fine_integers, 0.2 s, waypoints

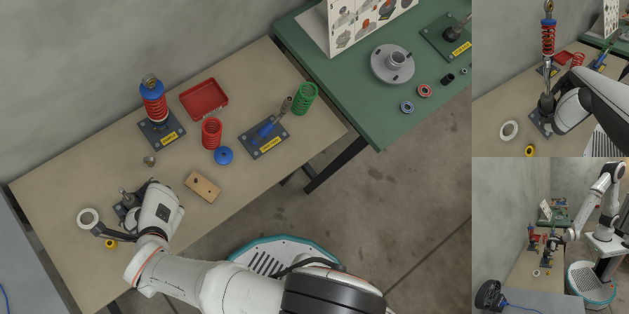R 597 30 120, 49 15 -86, 12 -99 -11, 43, tips 21 22 176, 21 111 178, 9 62 104, -15 58 88, -31 57 81. Camera 343 91 1092, 11 -31 -94, -82 -56 9
59651,2986,12020,-29022,-1298,-7758,4291,2138,2208,17610,2099,11066,17768,854,6191,10380,-1455,5772,8769,-3107,5694,8076

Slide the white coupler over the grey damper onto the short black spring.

57990,2653,14833,-29019,-1305,-7760,4605,2078,2011,17608,2101,11283,17769,911,6217,10540,-1455,5772,9069,-3075,5668,8256
